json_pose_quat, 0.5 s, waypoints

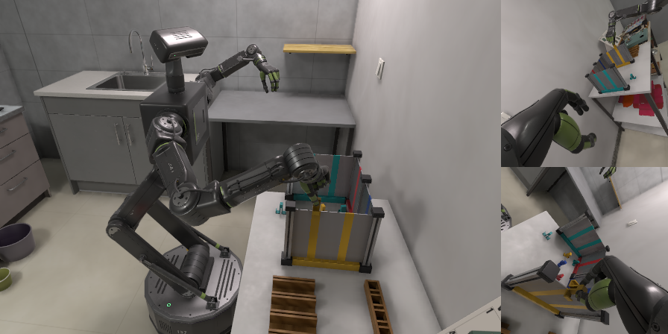R 524 -356 257, 36 3 -93, 5 100 5, 1, tips 17 35 124, 16 57 125, 6 45 63, -10 43 56, -22 42 51. L 341 424 337, 22 -26 -94, -60 72 -35, 44, tips 15 -17 124, 23 -76 125, 6 -76 125, -10 -40 66, -21 -39 60. Base. Camera 427 -1115 793, -10 86 -50, 99 12 0
{"right": {"position": [0.524, -0.356, 0.257], "rotation": [0.180, 0.029, 0.983, 0.022], "gripper": 0.001, "thumb": [0.017, 0.035, 0.124], "index": [0.016, 0.057, 0.125], "middle": [0.006, 0.045, 0.063], "ring": [-0.010, 0.043, 0.056], "little": [-0.022, 0.042, 0.051]}, "left": {"position": [0.341, 0.424, 0.337], "rotation": [0.061, -0.338, 0.925, -0.164], "gripper": 0.044, "thumb": [0.015, -0.017, 0.124], "index": [0.023, -0.076, 0.125], "middle": [0.006, -0.076, 0.125], "ring": [-0.010, -0.040, 0.066], "little": [-0.021, -0.039, 0.060]}, "base": [0.000, 0.000, 0.000]}

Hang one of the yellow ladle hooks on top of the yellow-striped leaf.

{"right": {"position": [0.524, -0.356, 0.249], "rotation": [0.180, 0.029, 0.983, 0.023], "gripper": 0.000, "thumb": [0.018, 0.046, 0.121], "index": [0.018, 0.047, 0.122], "ring": [-0.010, 0.043, 0.055]}, "left": {"position": [0.341, 0.425, 0.337], "rotation": [0.061, -0.338, 0.925, -0.165], "gripper": 0.045, "thumb": [0.015, -0.016, 0.124], "ring": [-0.010, -0.040, 0.065]}}
